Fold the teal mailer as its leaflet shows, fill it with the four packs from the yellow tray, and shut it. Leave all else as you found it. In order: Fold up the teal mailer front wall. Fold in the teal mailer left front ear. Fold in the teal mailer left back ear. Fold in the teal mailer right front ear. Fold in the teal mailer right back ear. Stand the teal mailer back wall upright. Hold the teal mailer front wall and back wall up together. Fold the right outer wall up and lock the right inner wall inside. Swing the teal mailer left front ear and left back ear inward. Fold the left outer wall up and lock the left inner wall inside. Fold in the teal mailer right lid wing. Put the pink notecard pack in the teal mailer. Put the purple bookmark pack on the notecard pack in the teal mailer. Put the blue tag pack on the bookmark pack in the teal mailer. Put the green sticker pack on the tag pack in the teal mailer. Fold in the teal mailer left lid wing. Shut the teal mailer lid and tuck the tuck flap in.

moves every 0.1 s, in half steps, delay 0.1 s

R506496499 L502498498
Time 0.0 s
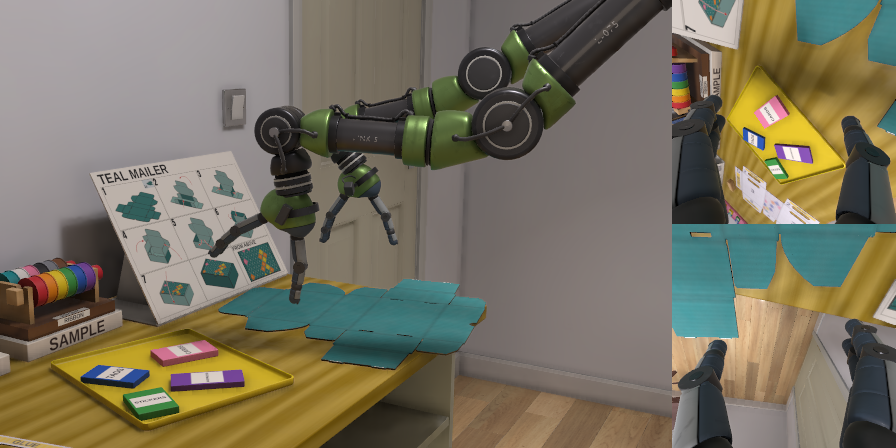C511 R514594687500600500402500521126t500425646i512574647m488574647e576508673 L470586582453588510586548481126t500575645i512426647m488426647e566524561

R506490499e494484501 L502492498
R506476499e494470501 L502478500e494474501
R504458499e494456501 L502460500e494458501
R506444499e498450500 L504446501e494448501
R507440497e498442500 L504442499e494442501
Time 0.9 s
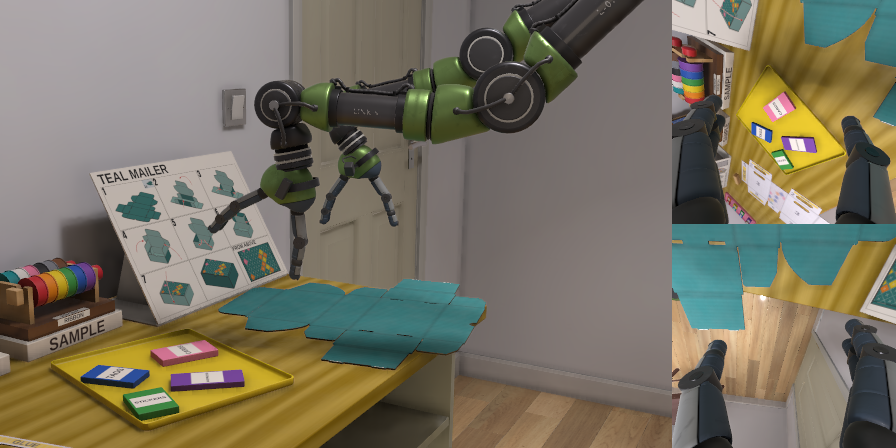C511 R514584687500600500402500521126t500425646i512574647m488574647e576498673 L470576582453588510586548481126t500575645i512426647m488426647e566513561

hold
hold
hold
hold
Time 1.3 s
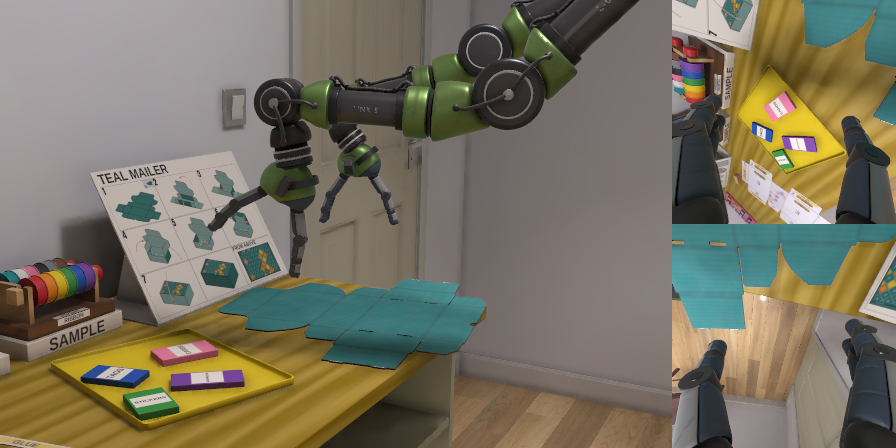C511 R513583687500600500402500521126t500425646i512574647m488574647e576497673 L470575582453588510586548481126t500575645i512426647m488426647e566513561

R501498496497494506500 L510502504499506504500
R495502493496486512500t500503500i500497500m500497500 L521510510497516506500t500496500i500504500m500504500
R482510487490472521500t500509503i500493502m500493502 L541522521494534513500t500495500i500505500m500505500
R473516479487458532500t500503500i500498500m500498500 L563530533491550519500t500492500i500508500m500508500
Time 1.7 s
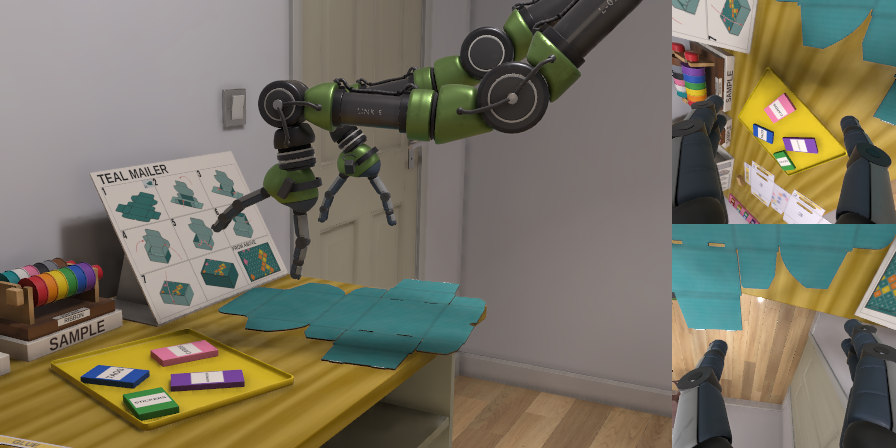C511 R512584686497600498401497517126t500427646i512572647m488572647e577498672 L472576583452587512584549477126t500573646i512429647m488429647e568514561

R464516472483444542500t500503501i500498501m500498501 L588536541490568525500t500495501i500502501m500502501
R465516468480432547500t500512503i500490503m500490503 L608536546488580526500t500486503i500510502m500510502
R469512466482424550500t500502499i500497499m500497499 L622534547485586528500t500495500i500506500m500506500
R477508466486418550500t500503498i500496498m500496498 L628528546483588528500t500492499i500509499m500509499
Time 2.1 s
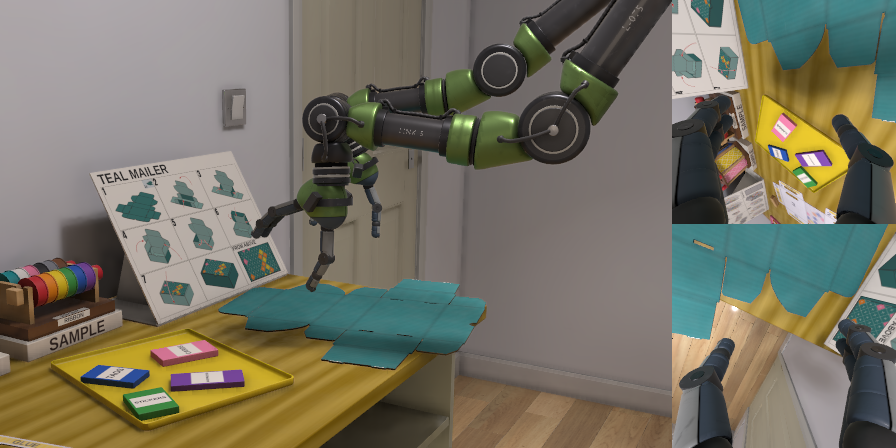C511 R506587682478596484404476488111t500436649i512565649m488565649e583506671 L485582590448582525563556446108t500561648i512437648m488437648e583525561

R487502467488416549500t500498499i500503499m500503499 L633522540481590527500t500494498i500507498m500507498
R497498471492416547500t500513501i500492501m500492501 L634514535479588527500t500492499i500509499m500509499
R506496477496416546500t500502499i500497499m500497499 L627510527480584525500t500493500i500505500m500505500
R515494482501414545500t500503498i500492499m500492499 L614504523482574521500t500491500i500508500m500508500
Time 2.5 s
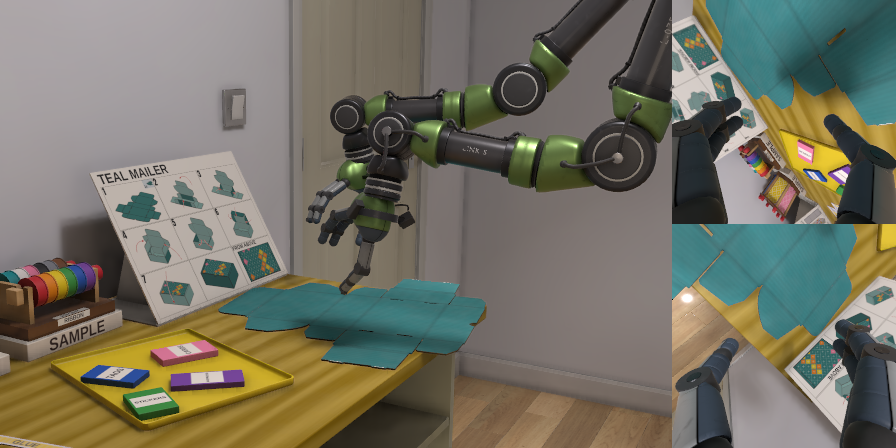C511 R503587676465587464428451451102t500442648i512561648m488561648e592515669 L506586597453578542520555419089t500553646i512447647m488447647e606534556

R522494488505414545500t500498499i500502499m500502499 L589500515485558516500t500498500i500503500m500503500
R529494495507416544500t500511501i500494501m500494501 L561498508490540512500t500492500i500510500m500510500
R536494502513418545500t500502499i500498499m500498499 L534498504t500489500i500512500m500512500
R539494509517420543500t500508499i500491499m500491499 L516500501497510504500t500489500i500512500m500512500
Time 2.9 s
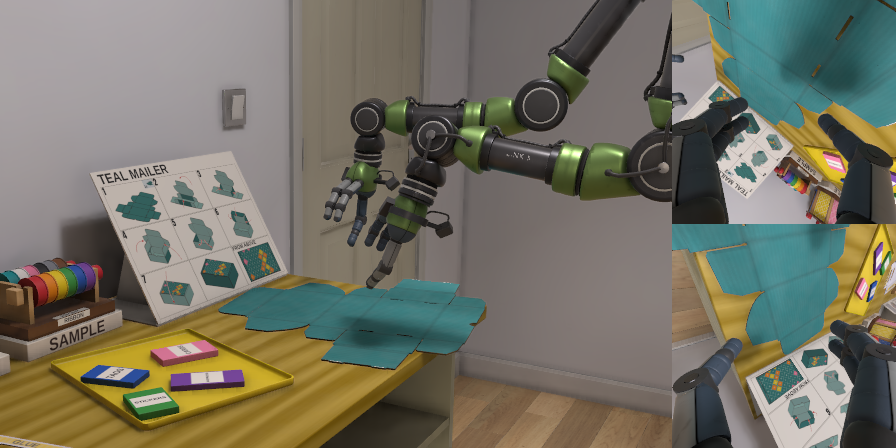C511 R506586674465579449472439426094t500446647i512557648m488557648e603523668 L519586600460578549489549413073t500545646i512455647m488455647e621537551

R540496515520428540500t500501499i500491499m500491499 Lt500489500i500512500m500512500
R537496518520436536500t500507500i500494500m500494500 Lt500488500i500512500m500512500
R530498515517452529500t500512500i500489500m500489500 Lt500488500i500512500m500512500
R522498514513468520500i500488500m500488500 Lt500489497i500508498m500508498
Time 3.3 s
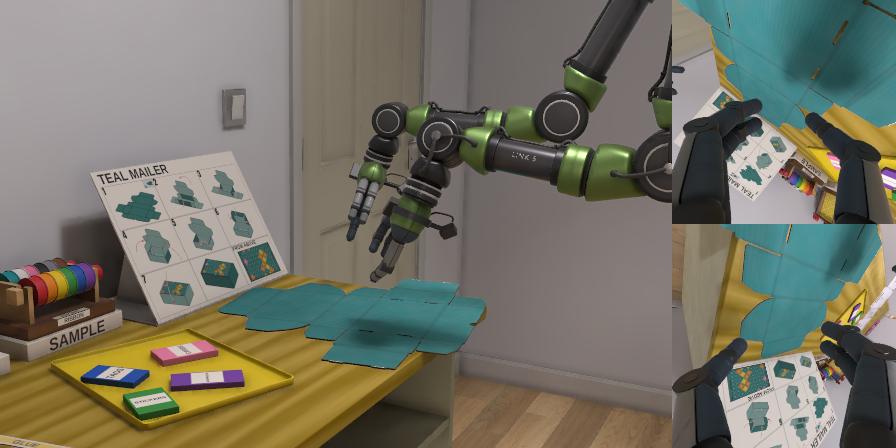C511 R512586676470577444517446417080t500451646i512548647m488548647e613529667 L521586600461578549486548413044t500531646i512470647m488470647e623537550

R513498508508482512500t500511500i500488500m500488500 Lt500476491i500519495m500519495
Rt500512500i500488500m500488500 Lt500496499i500503500m500503500
Rt500512500i500488500m500488500 Lt500490497i500509498m500509498
Rt500512500i500488500m500488500 Lt500511504i500494502m500494502
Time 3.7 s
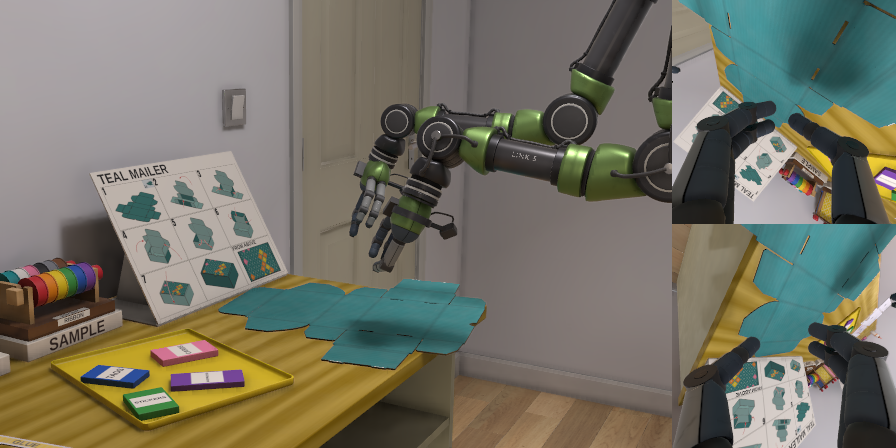C511 R514586678471578444529452417049t500466646i512533647m488533647e618530667 L521586600461578549486548413016t500515642i512482645m488482645e623537550

Rt500510497i500492498m500492498 Lt500509503i500495502m500495502
Rt500503500i500497500m500497500
Rt500508498i500494499m500494499
R502498498t500518494i500486496m500486496
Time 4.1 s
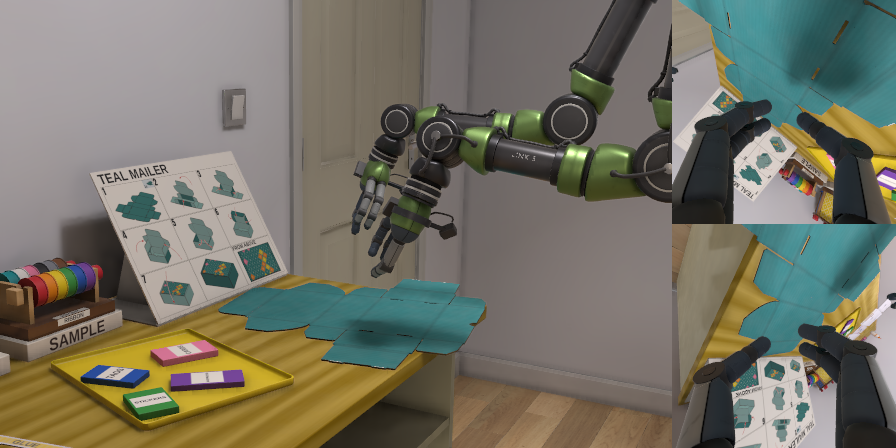C511 R514586678471578444529452417031t500476645i512524646m488524646e618530667 L520586600461578549486548413028t500523645i512478647m488478647e623537550

R505498497t500503500i500497500m500497500 L504498499
Rt500492503i500504502m500504502
hold
hold
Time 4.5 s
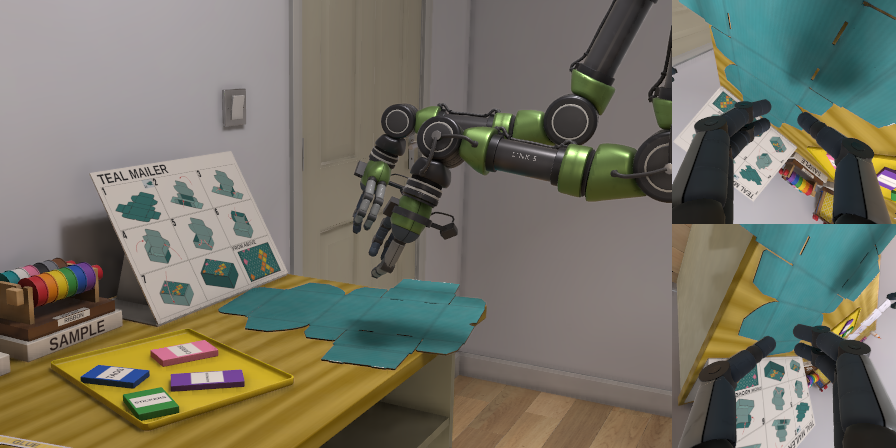C511 R514586678471578444529452417023t500480645i512520646m488520646e618531667 L521586600461578549486548413029t500524645i512478647m488478647e623537550

R502498498t500498500i500502500m500502500 L502498500
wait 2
B500503498
B499511491
B499522480
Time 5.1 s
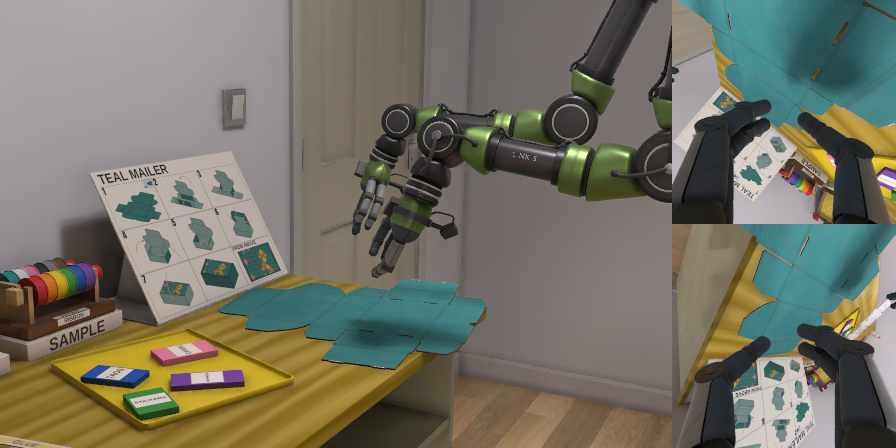C511 R514586678471578444529452417030t500476645i512523647m488523647e618531667 L521586600461578549486548413029t500524645i512478647m488478647e623537550

B499534470
B499544462
R500496490500500500500 B498553455
B499558450
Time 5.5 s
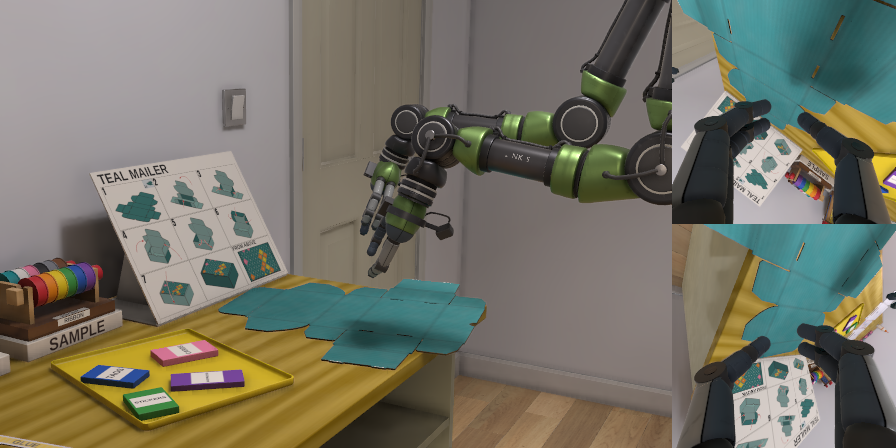C511 R519586677466577447522451415030t500476645i512523647m488523647e621531657 L519586599465578552479548415029t500524645i512478647m488478647e617537540

B499562447
B500563445
B499562445
B499558449
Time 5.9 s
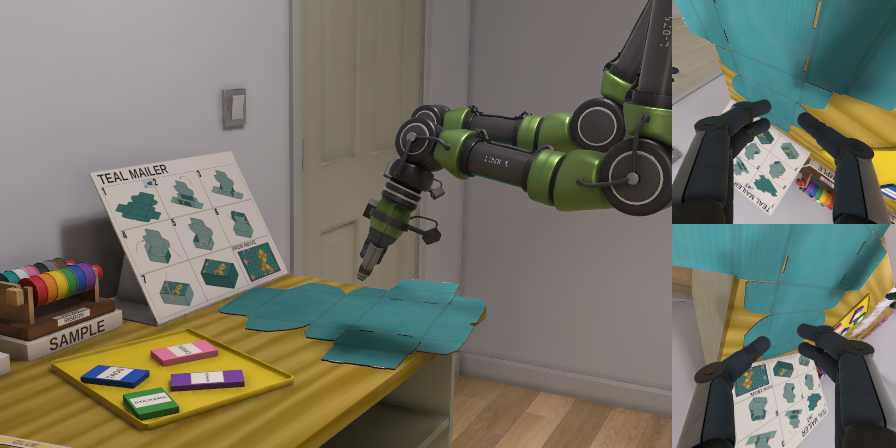C511 R527585671458577452509451413030t500476645i512523647m488523647e625531636 L515586594474578557466548419029t500524645i512478647m488478647e602537522

B499553454
B499545460
B499536468
B499525478
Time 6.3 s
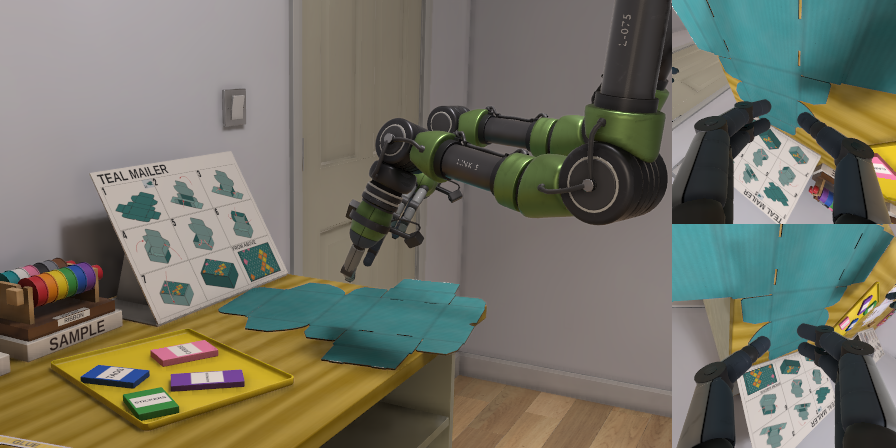C511 R534585666452578459496451413030t500476645i512523647m488523647e626531618 L510586592482577561455549425029t500524645i512478647m488478647e587537508

B499514488
hold
hold
hold
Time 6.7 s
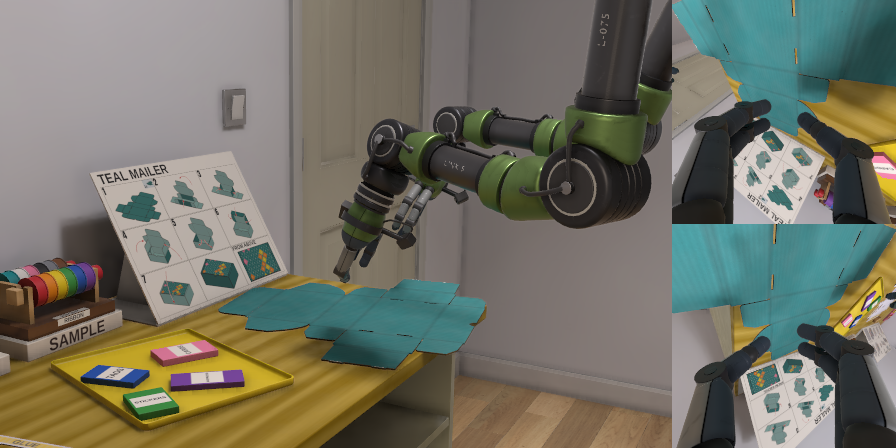C511 R535585665450577461492451413030t500476645i512523647m488523647e626531613 L509586591485578561452548427029t500524645i512478647m488478647e582537504

hold
hold
hold
hold
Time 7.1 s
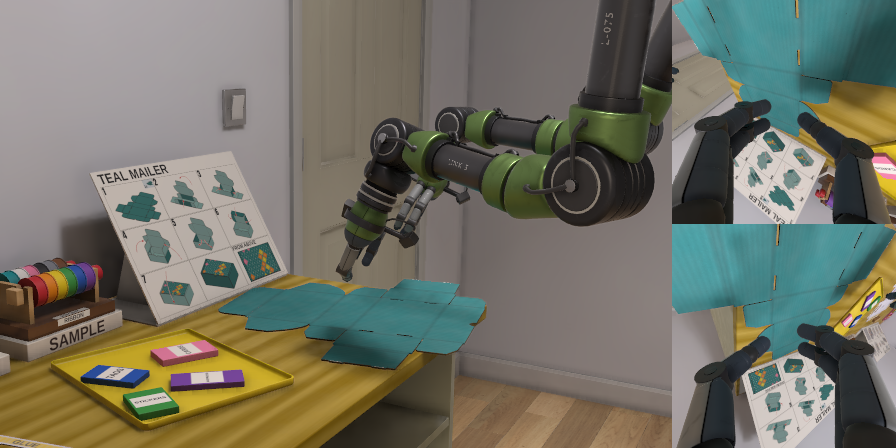C511 R536586666450577461492451413030t500476645i512523647m488523647e626531613 L510586592485578561452548427029t500524645i512478647m488478647e582537504

hold
hold
hold
hold
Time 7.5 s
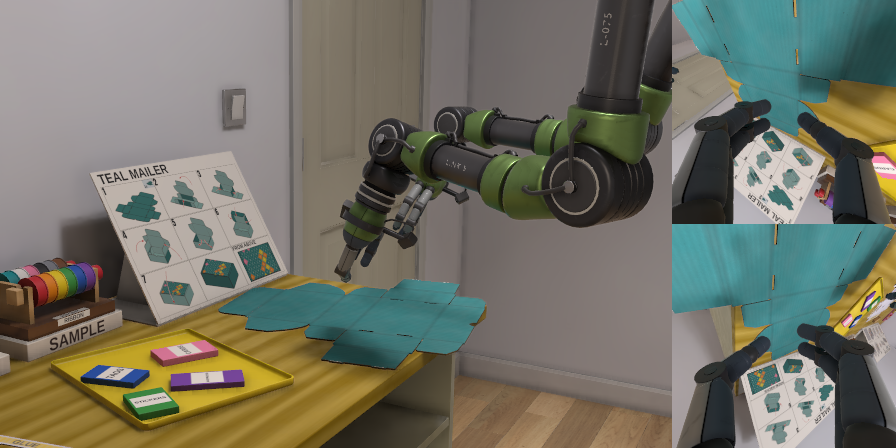C511 R536586665450577461492451413030t500476645i512523647m488523647e626531613 L509586592485578561452548427029t500524645i512478647m488478647e582537504

R493518503 L493518495
R484542510 L481542491
R475568518 L470566487
R468584523 L462582486
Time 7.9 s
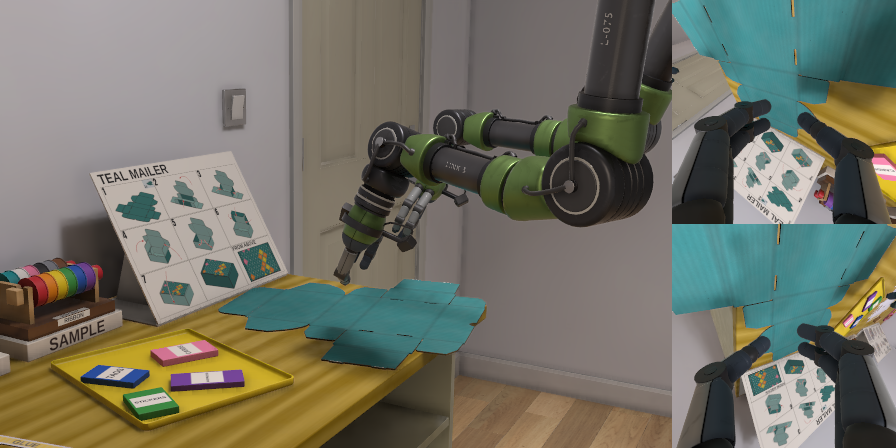C511 R535588666450577461492451413030t500476645i512523647m488523647e625530613 L509588591485578561452548427029t500524645i512478647m488478647e582537504

R465594527502500500500 L460592485
R465594525 L460594485
R477580518 L470580487
R488564508 L482566489
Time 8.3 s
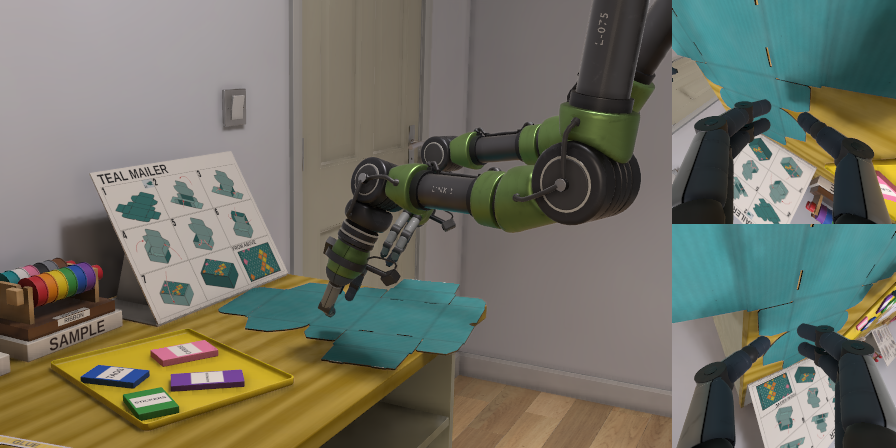C511 R529603670450577461493451413030t500476645i512523647m488523647e617525621 L502602590485578561452548427029t500524645i512478647m488478647e579537507

R500546502 L495548491
R509534497 L506534491
R515520494 L513520492
R519510493 L518510491
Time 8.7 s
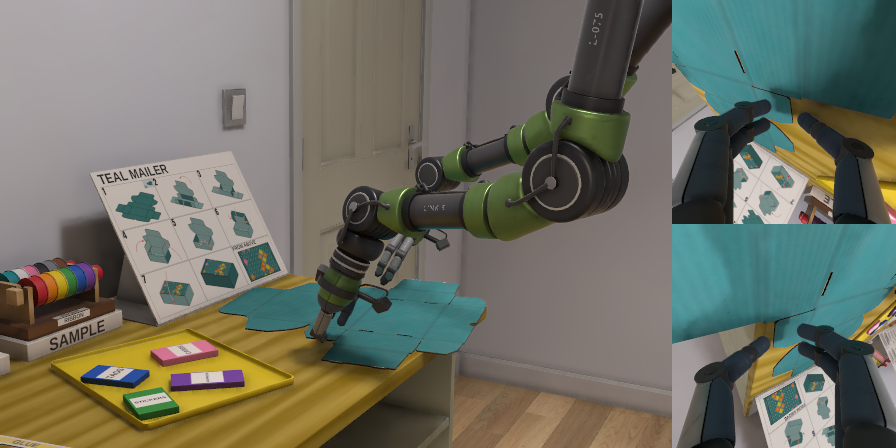C511 R528612671450577461493451413030t500476645i512523647m488523647e611520626 L500612588485578561452548427029t500524645i512478647m488478647e577537508

R524504490500502500500 L517504493
R531500487500504500500 L518504491500504500500
R544500479500508500500 L520502489500508498500
R560498471500512500500 L525502486500514498500t500503501
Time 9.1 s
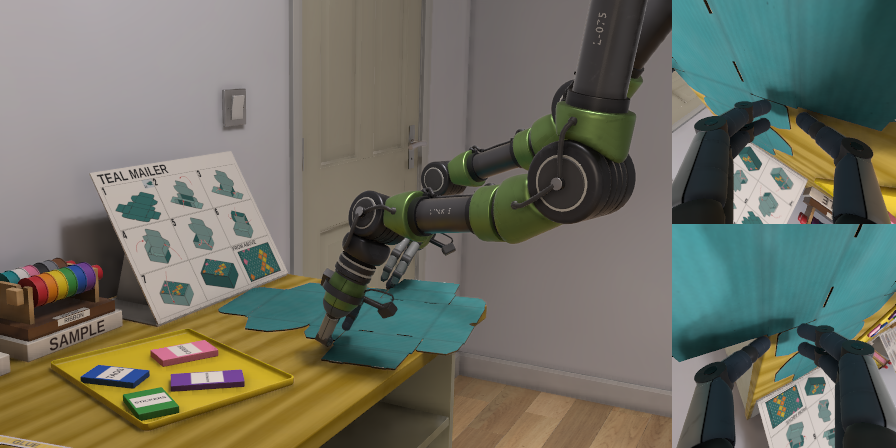C511 R531613670450577462492452413030t500476645i512523647m488523647e614522623 L502613587485577561451548427027t500522645i512478647m488478647e578537507

R573498464500516500500 L529502483500516498500
R580498461500518500500 L534502481500518500500t500504502
R580498459500518500500 L536502480500518500500
R580498459500518500500 L538502478500518500500t500505502
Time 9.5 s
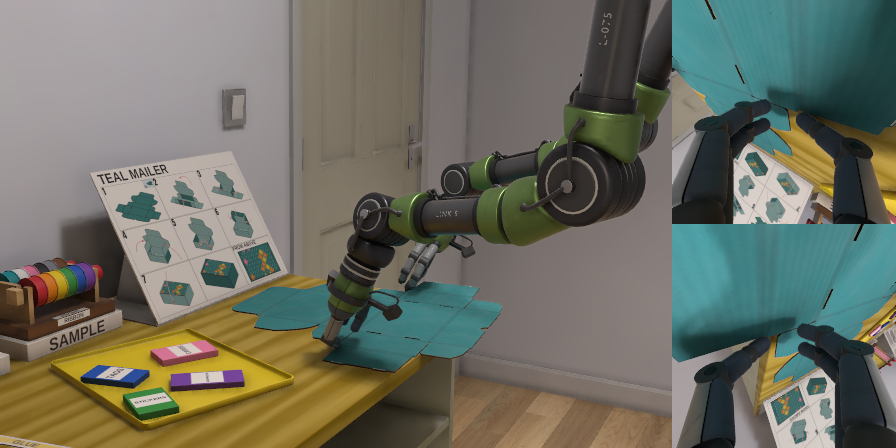C511 R541613666447578466485452414030t500476645i512523647m488523647e626531613 L506613585490577563446548431028t500522645i512478647m488478647e581537504

R576498456500514500500 L541504474500514498500
R572498457500510500500 L546504469500510498500
R559498461 L544504469t500505501
R544498469 L539504474
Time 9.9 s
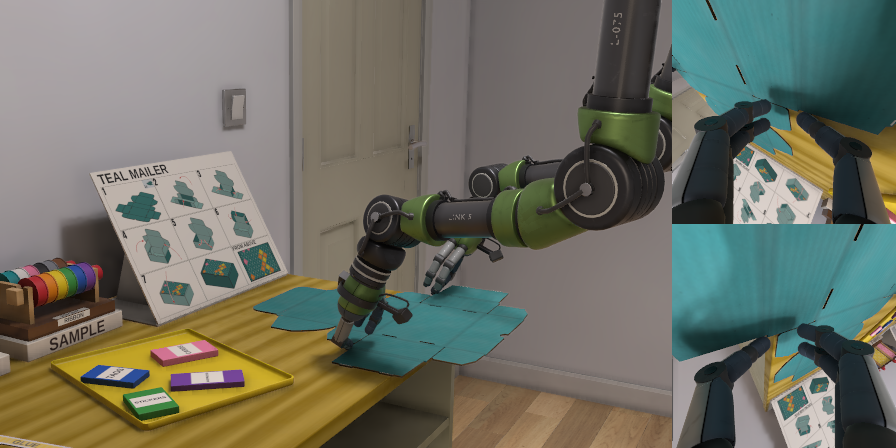C511 R553613659444578471478452415030t500476645i512523647m488523647e638536602 L512612582495577563440548436028t500523646i512478647m488478647e585537500

R526498480 L527504482
Lt500505501
R505500497
hold
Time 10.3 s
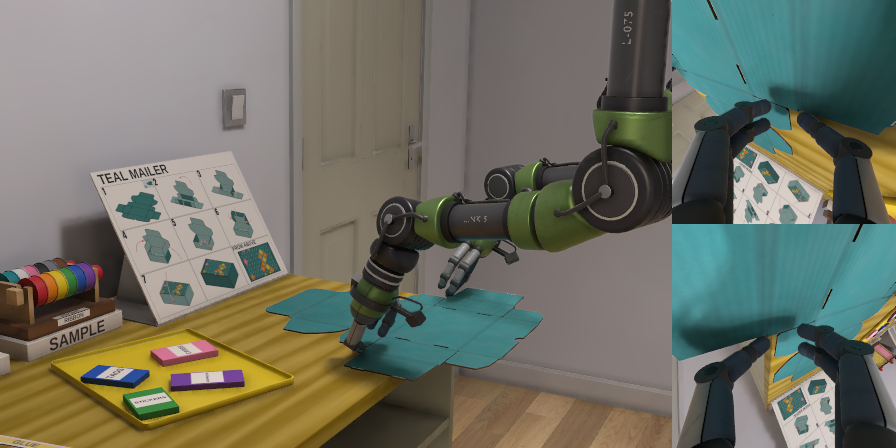C511 R559613656444578471477452415030t500476645i512523647m488523647e643537597 L516612579495577564439549437029t500523646i512478647m488478647e589537497

Lt500505501
Lt500506501
hold
hold
R502500500
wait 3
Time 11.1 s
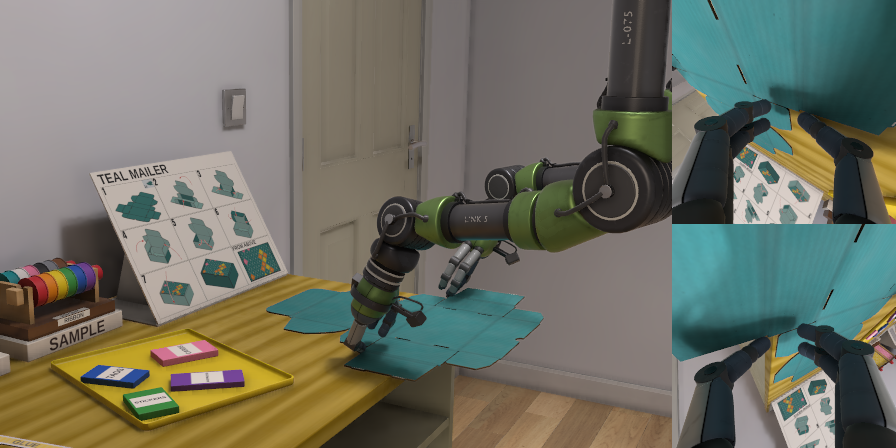C511 R559613656444578471477452415030t500476645i512523647m488523647e643537597 L516612579495577564439549437029t500524646i512478647m488478647e589537497

R500492500 L503498496
R498484500 L502490498
R493474493500500498500 L506478499499496496500t500506500
R489468478499502494500 L518470499501488494500t500504500
R485468447496502487500 L549468498502472486500t500498500
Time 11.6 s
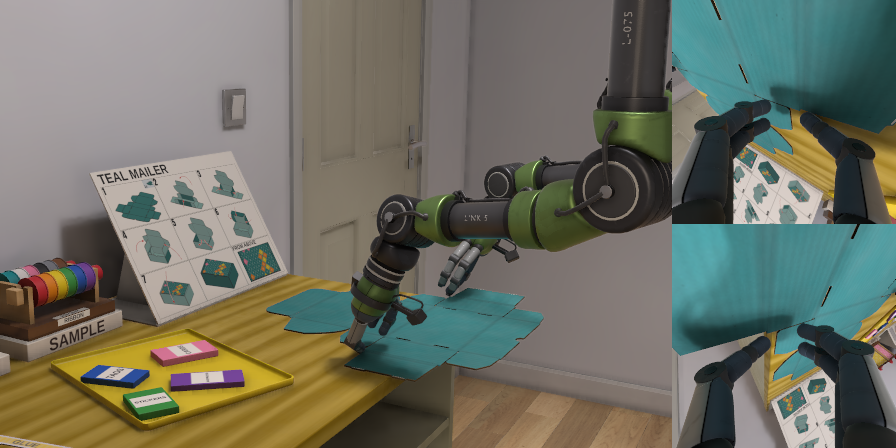C511 R559612656444578471477452415030t500476645i512523647m488523647e644537597 L516611579496577563440549437033t500528646i512478647m488478647e589537497

R482474414493502481500t500504500i500496500m500496500 L580474493503456480500t500496500
R480478387492502474500t500504499i500497499m500497499 L605480489504442474500t500496500
R479482371491502470500t500514495i500489497m500489497 L616484485505436470500
R475488368491504470500t500503499i500498499m500498499 L620486484505434470500
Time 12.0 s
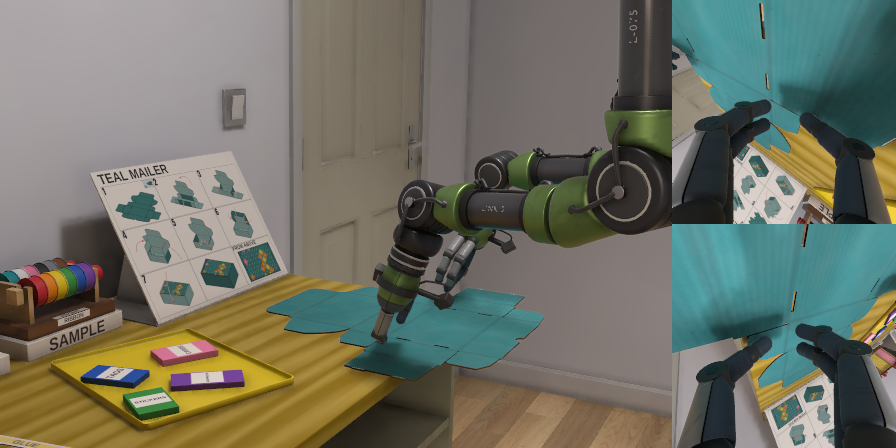C511 R556608645451582469471452417025t500479645i512520646m488520646e645537594 L526607579490577563459554427031t500526646i512478647m488478647e593537491

R473494372489502470500t500512496i500490497m500490497 L620488484505434470500t500499500
R468508389487502469500t500495503i500503502m500503502 L620492486507434471500
R466522409487500471500t500505499i500496499m500496499 L621496490511434473500
R472534437489500478500t500493503i500505502m500505502 L624504500515434480500
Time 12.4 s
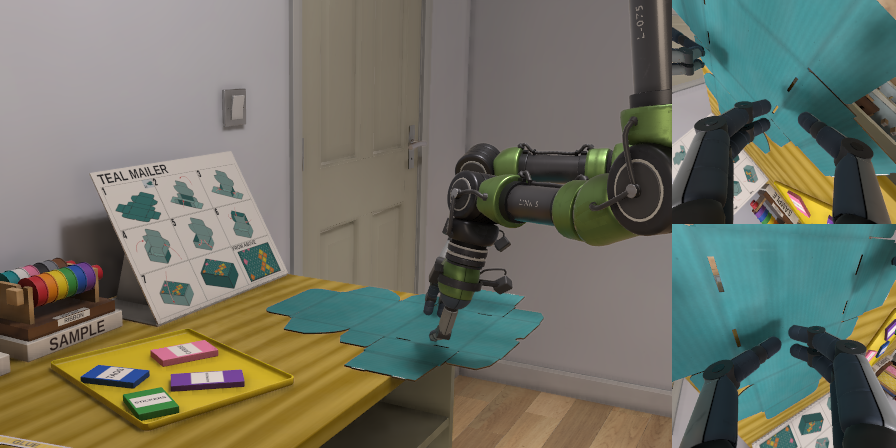C511 R552607625465587466462453420008t500488642i512513644m488513644e642537593 L545605577479577560497561420030t500524646i512478647m488478647e595535481

R482538463492500487500 L626514513518434487500
R491536482 L624522521521434493500
R497530491 L618532522521436497500
R501524496 L594546522518446499500
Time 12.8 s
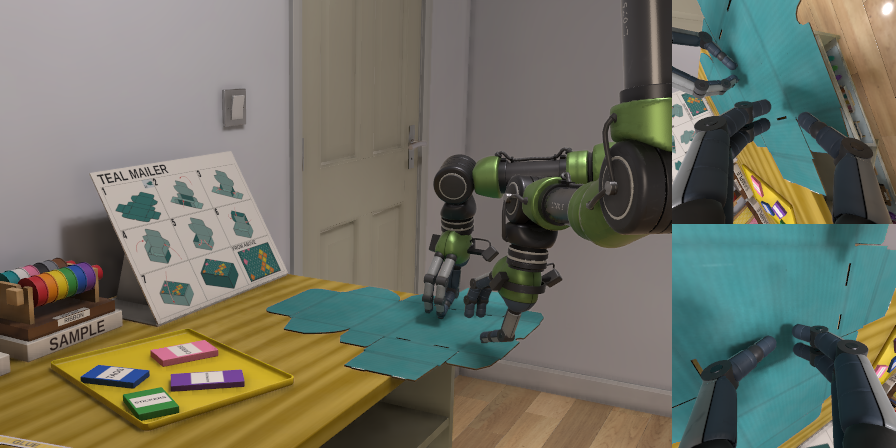C511 R548612616474589462457454422018t500482645i512518646m488518646e635536595 L564606578463574556529566431030t500524646i512478647m488478647e588534475

R503522496t500496501 L561560520514460498500
Rt500494502 L518556525509474497500
Rt500491504 L483542528505486497500
Rt500489505 L463522528
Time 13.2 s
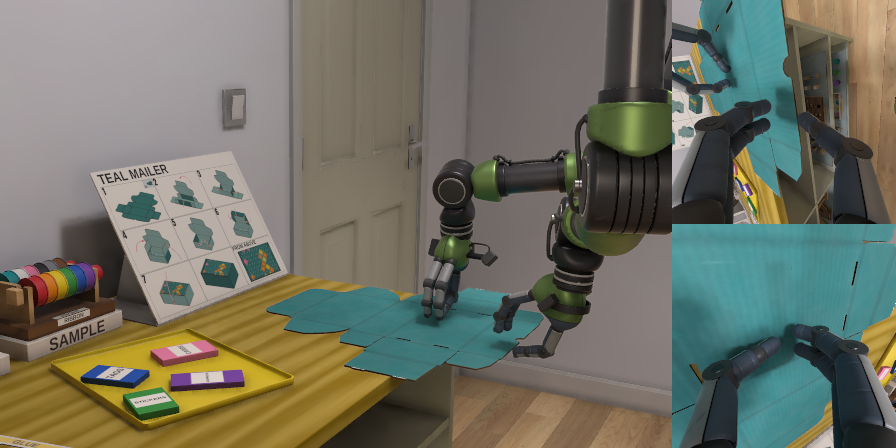C511 R549614617474589462457454422013t500488642i512518646m488518646e634535595 L575614581449570551545572447030t500524646i512478647m488478647e583536482

R501514492t500487506 L462508524502498498500t500502500i500497500m500497500
Rt500485506 L473490516
Rt500484506 L484474510t500501500i500499500m500499500
Rt500482507 L489452506
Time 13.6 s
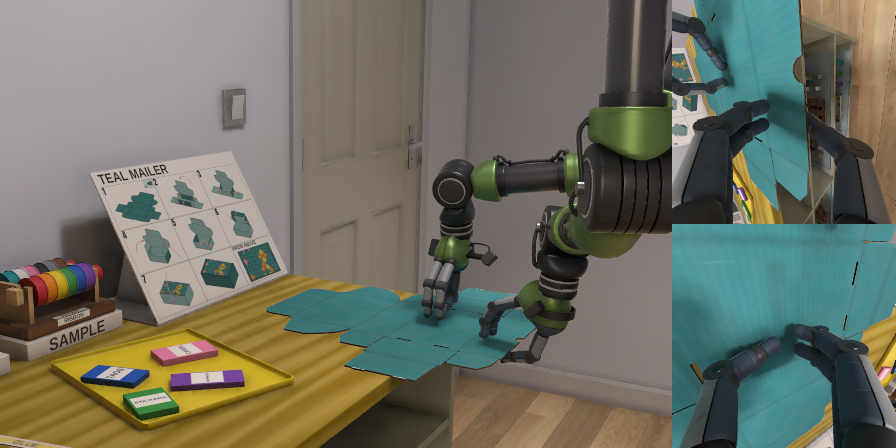C511 R549614617474589462457454422013t500488642i512518646m488518646e634535595 L570617585448570550547572449033t500526646i512476647m488476647e585536485

Rt500481507 L484436510t500499499i500499500m500499500
Rt500480507 L475430514i500499500m500499500
Rt500479506 L464432520t500497499
Rt500478506 L455442527497500495500t500495499
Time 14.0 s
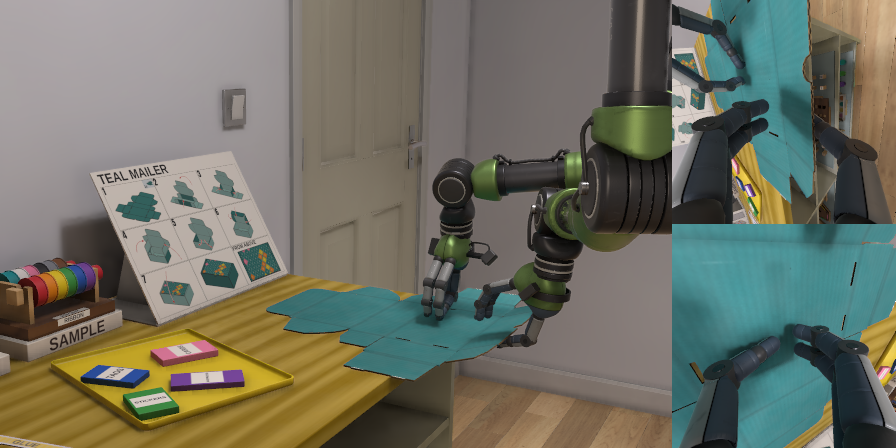C511 R548613617474589462457454422014t500487643i512518646m488518646e633535595 L568609586449570550547572449038t500530646i512475647m488475647e585536484

R503520494t500477506 L448454532495500493500t500497499i500505500m500505500
Rt500475506 L446468532492500488500t500490497i500507498m500507498
Rt500474506 L448484530492500487500t500480494i500513496m500513496
Rt500473506 L451496528490500484500t500470489i500518493m500518493
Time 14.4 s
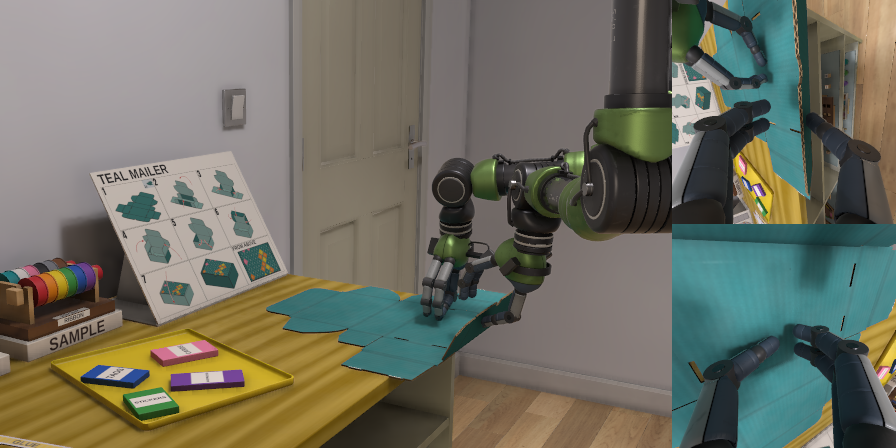C511 R548613617474589462457454422015t500486644i512518646m488518646e633535595 L561601590451573549550569447036t500532646i512478646m488478646e587537488

Rt500472506 L455506527490500484500t500470487i500517493m500517493
Rt500472506 L460510524490500484500t500485493i500507497m500507497
Rt500471505 L469514517t500499500i500501500m500498501
Rt500471505 L485508508497500495500t500505503i500497501m500495502
